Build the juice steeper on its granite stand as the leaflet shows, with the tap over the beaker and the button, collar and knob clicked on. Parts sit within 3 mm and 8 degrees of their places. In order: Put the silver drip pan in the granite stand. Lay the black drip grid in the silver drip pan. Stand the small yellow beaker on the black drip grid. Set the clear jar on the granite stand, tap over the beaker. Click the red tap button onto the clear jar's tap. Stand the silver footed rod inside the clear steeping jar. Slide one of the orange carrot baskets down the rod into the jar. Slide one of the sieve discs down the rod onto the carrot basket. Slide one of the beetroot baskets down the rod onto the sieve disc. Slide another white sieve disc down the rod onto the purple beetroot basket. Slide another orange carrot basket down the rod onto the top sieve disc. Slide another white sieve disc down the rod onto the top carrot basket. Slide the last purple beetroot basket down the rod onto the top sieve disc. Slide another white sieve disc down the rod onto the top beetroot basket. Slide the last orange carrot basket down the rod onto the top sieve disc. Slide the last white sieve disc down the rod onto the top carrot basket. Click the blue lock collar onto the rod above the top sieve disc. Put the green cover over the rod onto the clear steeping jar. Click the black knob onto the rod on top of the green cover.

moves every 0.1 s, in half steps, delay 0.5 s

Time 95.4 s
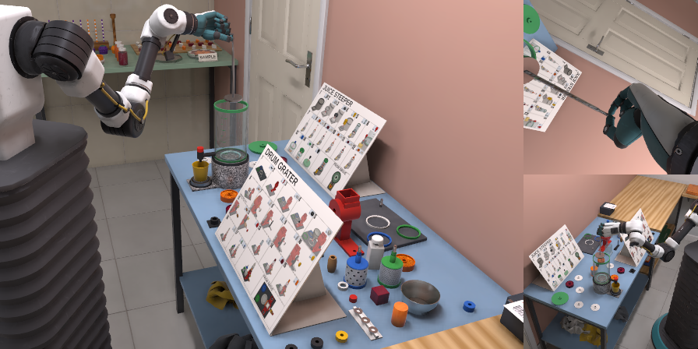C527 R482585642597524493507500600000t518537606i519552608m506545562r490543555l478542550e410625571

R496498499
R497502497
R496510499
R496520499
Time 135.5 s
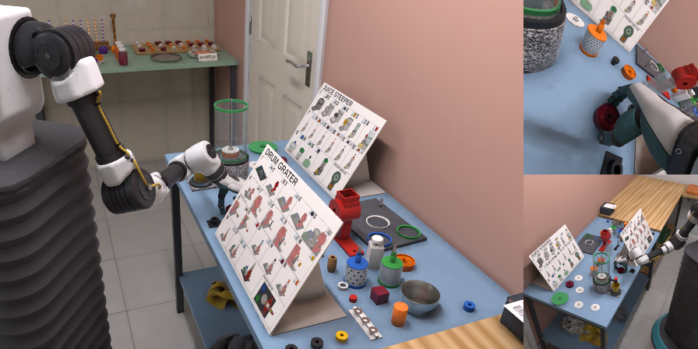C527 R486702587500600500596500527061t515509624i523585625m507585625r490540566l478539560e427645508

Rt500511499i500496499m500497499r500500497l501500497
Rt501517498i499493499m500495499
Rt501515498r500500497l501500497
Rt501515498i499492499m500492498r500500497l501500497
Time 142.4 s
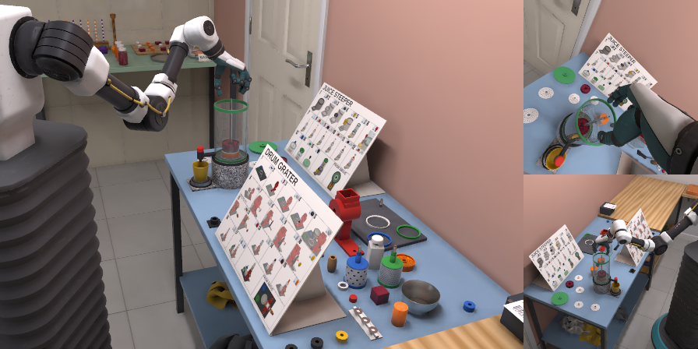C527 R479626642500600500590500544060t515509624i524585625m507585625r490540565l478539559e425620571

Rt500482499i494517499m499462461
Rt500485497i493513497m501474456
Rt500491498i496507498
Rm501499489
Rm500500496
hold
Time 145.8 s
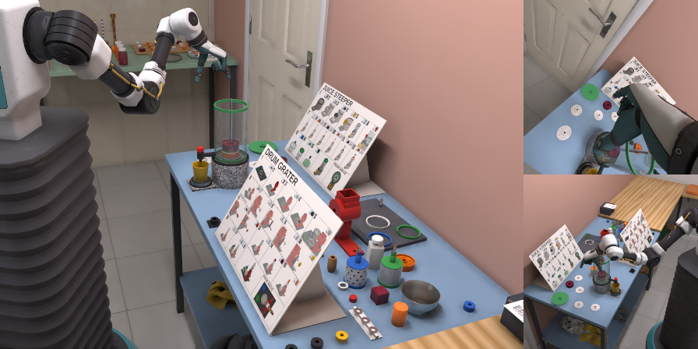C527 R462626678500600499585500552072t515488623i515606624m506544575r490540566l478539559e415620601

hold
hold
hold
hold
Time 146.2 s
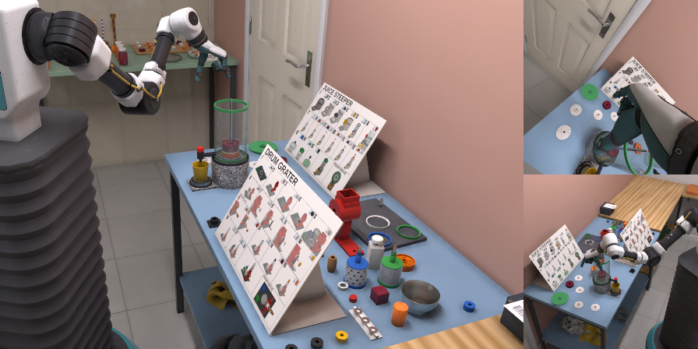C527 R462626676500600500585500552072t515488623i515606624m506544575r490540566l478539559e415620601

hold
R494514500500496500500t500512502i499488502
R489536503500490500500t500517500i499483499
R486562503500486500500t500515498i500485497
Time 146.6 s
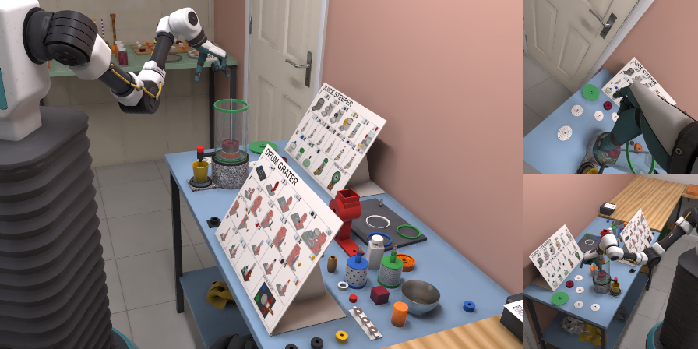C527 R462626678500600500585500552072t515488623i515606624m506544575r490540566l478539559e415620602

R486578503500484500500t500510493i500488488
R486594503500480500500t501511486i502488484
R486600503500480500500t501510485i501489487
R489606503501478501500t501512489i501490494
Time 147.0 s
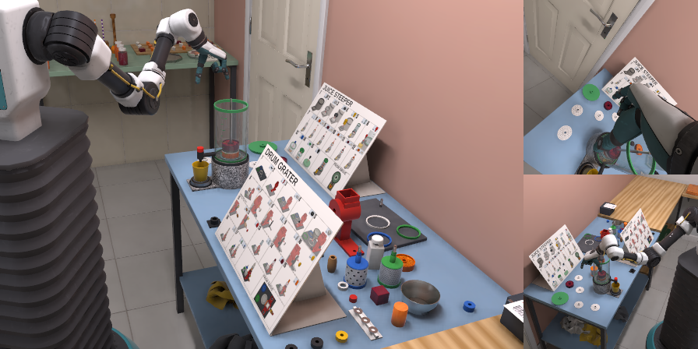C527 R462628678500600500584500554062t515494624i515599625m506544575r490540566l478539559e415621601

R490604501503478500500t501510495
R492602500501478499500t500503498i500499499m500500499r500500499
R490606498500476500500t500502500i500497500r499500500
R489604500500474500500t500501500r499500500
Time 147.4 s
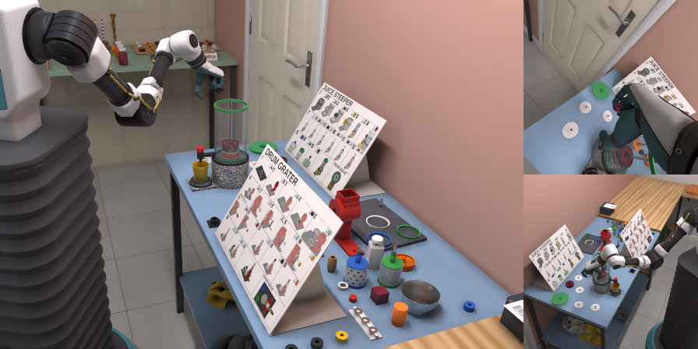C527 R459646678500600499577500564034t516512614i516578611m506544575r490540566l478539559e413627595

R490602498501474499500t500502500r500500501
R489594500503478500500i500499500
R490582498503482500500t500503499i500497499r500500499
R493560498501490499500t500502500i500499500m500500501r500500499
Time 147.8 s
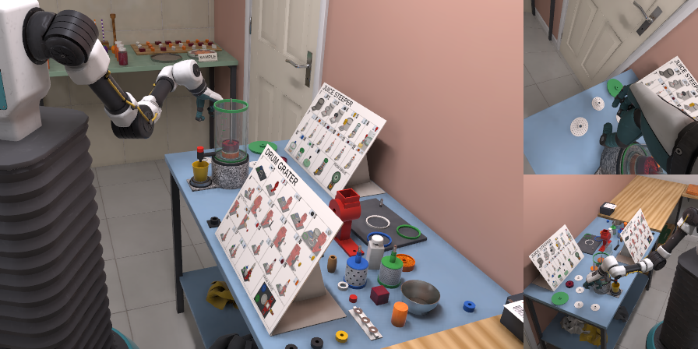C527 R457668679500600500566500575022t517521606i517572607m506544574r490540566l478539559e412633588

R494540497500496500500t500502500i500497499m500499500
R496518499500498500500i500501500m500500501r500500501
hold
hold
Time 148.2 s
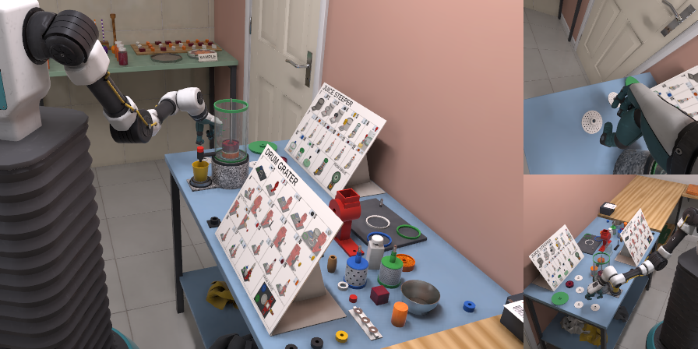C527 R455690679500600500552500586018t517523606i517569608m506544574r490540566l478539559e412635585

hold
hold
R500508500
R500522500
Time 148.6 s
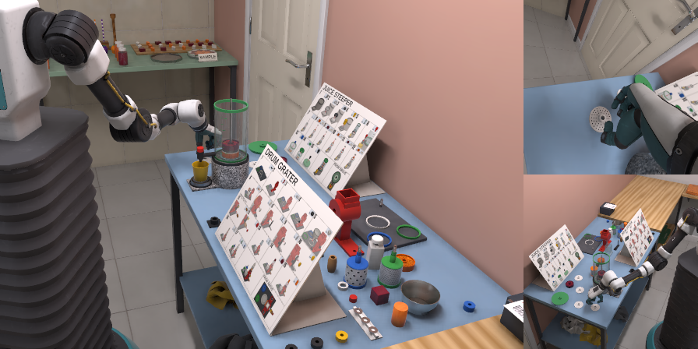C527 R455698679500600500548500588015t516526606i517568607m506543574r490540566l478539559e412635585

R499530499
R499530499
R499524499
R499518499
R497508497
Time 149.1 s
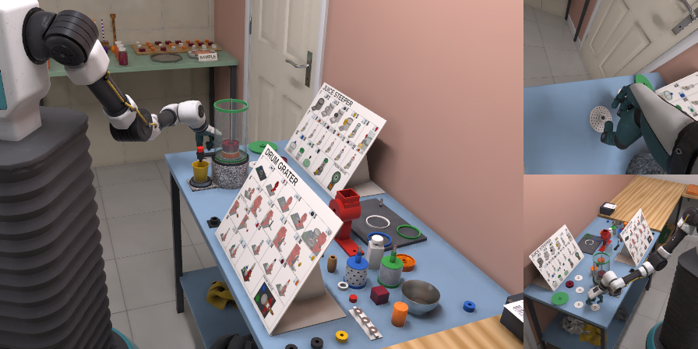C527 R455699679500600500548500588016t516526606i517569607m506544575r490540566l478539559e412635586

hold
hold
hold
Ri500500501
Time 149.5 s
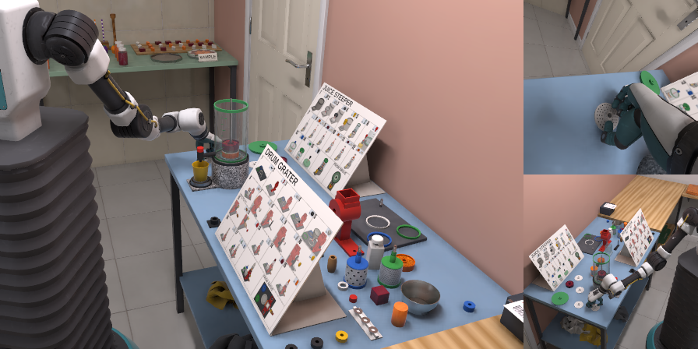C527 R455706679500600500548500588016t516526606i517569607m506544575r490540566l478539559e412633588

hold
Rt501505500i500495501
R499498499
Ri501495500
Rt500497500i501495500
Ri501495500
Ri500495500
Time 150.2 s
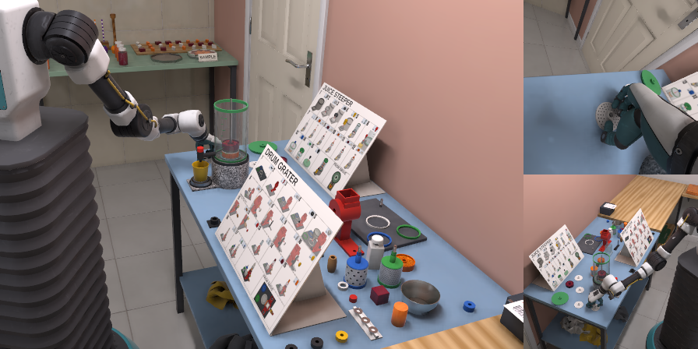C527 R455707679500600500548500588015t517526606i517568608m506544575r490540566l478539559e411633589

Rt500499500i500496500
Ri500496500
Ri500496501
Ri500496501
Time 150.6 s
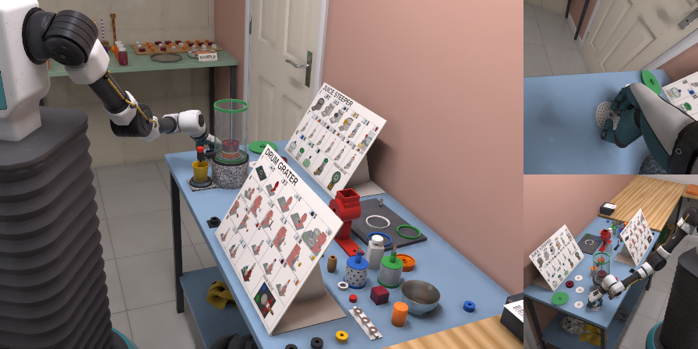C527 R455707679500600500548500588010t517528606i518562607m506544575r490540566l478539559e412633589

Rt500502500i500500499m500500499r500500499
Rt500505499i500498498m500500497r500500498l501500498
Ri501498498r500500497
Rt501505498i501496498m500500497r500500497l501501497
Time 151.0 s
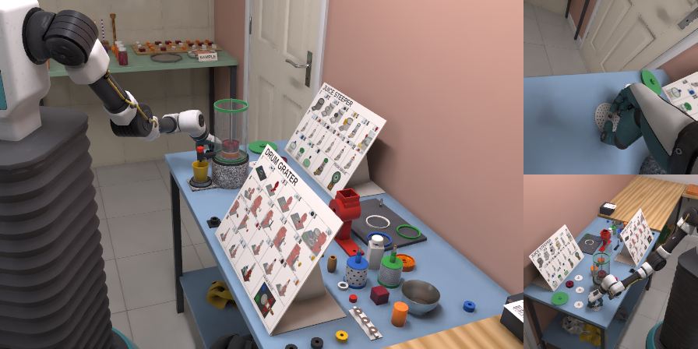C527 R455707679500600500548500588009t517526606i519557607m506544575r490540566l478539559e412633589

R497492500m500500497r500500497
R497478500m500500497r500500497l501500498
R499456499t500501499m500500497r500500497l500500498
R500432497501502499500t499499500i500496499m500500497r500500497l500500498
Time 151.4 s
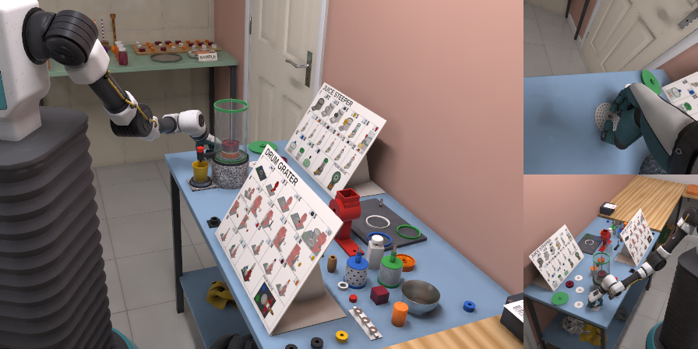C527 R455707679500600500548500588007t517528606i519556607m506544573r490540565l479539558e412633589

R501414496500504500500r500501498
R506398494500508500500r500502499l500501500
R510388493500510500500t500501499i501496498
R514384492500512500500t501502499
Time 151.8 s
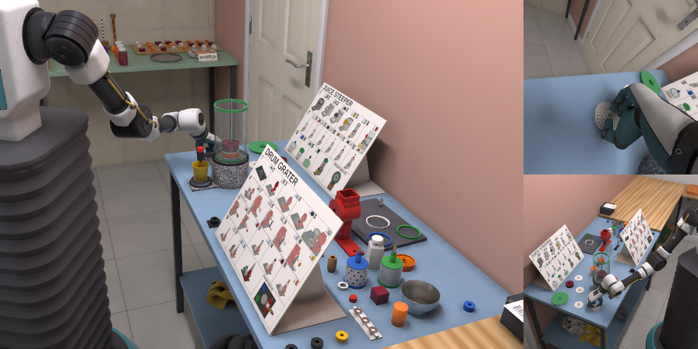C527 R455704679500600500548500588006t518530606i519558608m506544569r490540561l479540555e411633588

R517386489500514500500i501496497r500501499l500500499
R519386488500516500500t500503498i501495497m500501499
R520386483500516500500t500503498m500501498r500501498l500501498
R523388481499514501500m500501497r500501498
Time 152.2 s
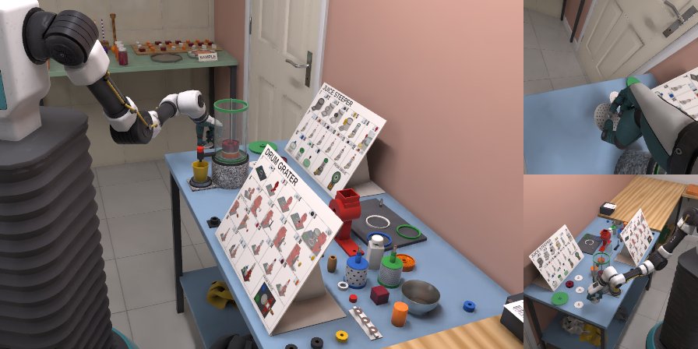C527 R456687678500600500552500585007t517528607i518556608m506544567r490541559l478540554e412636584

R527390474497512500500l500501498
R532394467499512499500r499500499
R535402455500510500500
R538412441500506500500
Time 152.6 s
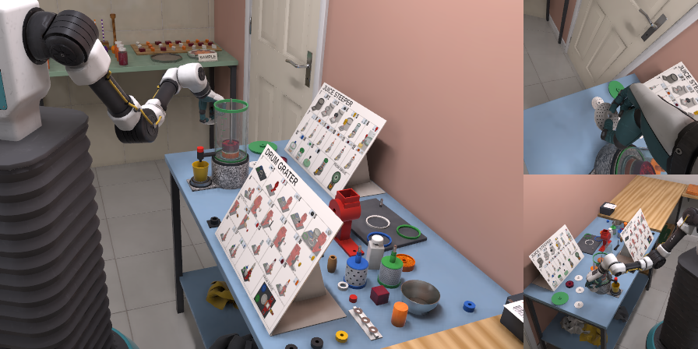C527 R460663676500600501561499580006t518529607i519556608m506544566r490542558l478541553e416635584

R542422429500504500500
R545436417499504501500
R547446413499506501500
R543456417500510500500
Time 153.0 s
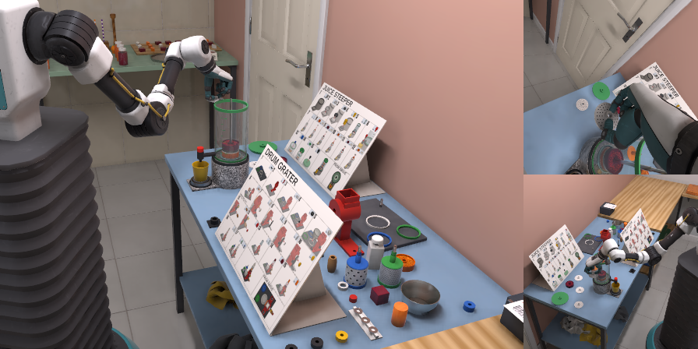C527 R467642671501600500568499574006t518529607i519557608m506545563r490543557l478542551e423631586

R538464427500510500500
R526478447497508500500t500501499i501495498
R516490465497506500500t499500499i500497498m500500501r500500501l501499501
R505496485500504500500m500499503r500499502l501499502
